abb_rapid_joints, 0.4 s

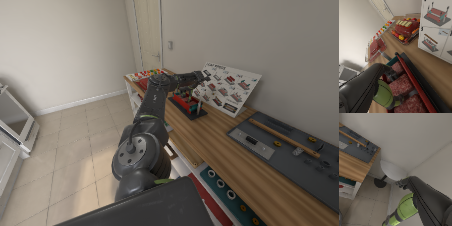R joints 156 72 -91 123 -68 107 -126, 281 -285 365, 0 0 -100, 100 0 0, 96, tips 15 -12 123, 21 106 124, 4 106 125, -13 107 122, -28 104 102. L joints 107 73 -119 54 64 -78 85, 411 744 68, -2 0 -100, 16 -99 -1, 44, tips 15 -17 124, 24 -76 125, 6 -76 125, -10 -42 57, -22 -41 52. Torso joints 395. Base. Head 71 37. Camera 49 84 498, 26 75 -61, 94 -33 0
T_ROB_R: MoveAbsJ [155.5,72.1,-90.9,122.7,-67.7,107.0,-126.1], vmax, fine, tool0;
T_ROB_R: g_MoveTo 96.0;
T_ROB_R: Set_thumb [15.0,-12.0,123.1];
T_ROB_R: Set_index [21.1,105.6,124.2];
T_ROB_R: Set_middle [4.0,106.3,125.3];
T_ROB_R: Set_ring [-12.5,106.7,121.6];
T_ROB_R: Set_little [-28.1,104.4,102.2];
T_ROB_L: MoveAbsJ [107.0,72.6,-118.9,54.1,63.9,-78.2,84.7], vmax, fine, tool0;
T_ROB_L: g_MoveTo 44.1;
T_ROB_L: Set_thumb [14.9,-16.9,124.1];
T_ROB_L: Set_index [23.9,-76.1,125.4];
T_ROB_L: Set_middle [6.5,-76.1,124.9];
T_ROB_L: Set_ring [-10.4,-42.4,57.0];
T_ROB_L: Set_little [-21.8,-41.4,51.8];
Set_torso [394.9];
Set_base [0.0,0.0,0.0];
Set_head [70.9,37.2];

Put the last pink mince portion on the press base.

T_ROB_R: Set_thumb [14.9,-12.0,123.1];
T_ROB_L: MoveAbsJ [108.2,72.7,-118.3,54.3,63.2,-79.5,83.9], vmax, fine, tool0;
T_ROB_L: g_MoveTo 56.7;
T_ROB_L: Set_thumb [14.8,-9.6,124.3];
T_ROB_L: Set_index [24.0,-83.8,125.5];
T_ROB_L: Set_middle [6.5,-83.7,125.1];
T_ROB_L: Set_ring [-10.4,-41.4,59.0];
T_ROB_L: Set_little [-21.3,-40.9,52.1];
